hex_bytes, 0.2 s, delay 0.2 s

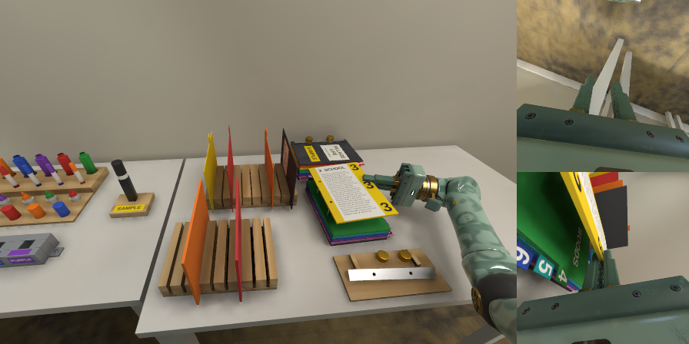R 298 394 479, -95 6 30, -6 -100 -1, 5. L -189 675 84, 18 96 24, -97 21 -13, 28. Base. Head -12 37. Camera 1336, 0 61 80, 100 0 0

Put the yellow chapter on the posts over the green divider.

7FF7B3804800800800FFF800800800800800800BDA800800800800800
